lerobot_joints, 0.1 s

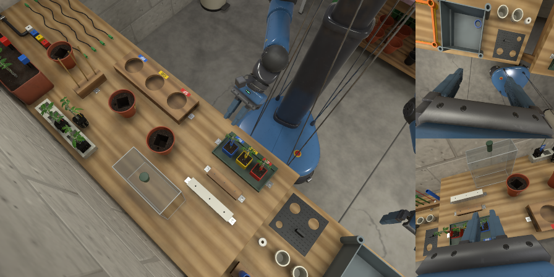R joints -14 -23 129 -25 -67 -145, 429 -215 1038, 67 -23 -71, -32 -95 0, 23. L joints 17 20 93 1 -112 147, 530 353 1033, 2 -1 -100, -27 -96 0, 94. Torso joints 831. Base. Camera 801 -111 1790, -34 -17 -93, -46 89 0
{"right_j1.pos": -14.3, "right_j2.pos": -23.4, "right_j3.pos": 128.7, "right_j4.pos": -24.6, "right_j5.pos": -67.3, "right_j6.pos": -145.1, "right_grip.pos": 25, "left_j1.pos": 17.4, "left_j2.pos": 20.2, "left_j3.pos": 92.6, "left_j4.pos": 0.9, "left_j5.pos": -111.9, "left_j6.pos": 147.4, "left_grip.pos": 100, "t1.pos": 830.9, "forward.pos": 0.0, "left.pos": 0.0, "turn_left.pos": 0.0}

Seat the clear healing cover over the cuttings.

{"right_j1.pos": -5.9, "right_j2.pos": -15.3, "right_j3.pos": 126.7, "right_j4.pos": -18.6, "right_j5.pos": -71.7, "right_j6.pos": -154.2, "right_grip.pos": 60, "left_j1.pos": 17.3, "left_j2.pos": 20.2, "left_j3.pos": 92.7, "left_j4.pos": 0.9, "left_j5.pos": -112.0, "left_j6.pos": 147.4, "left_grip.pos": 100, "t1.pos": 830.9, "forward.pos": 0.1, "left.pos": 0.0, "turn_left.pos": 0.0}
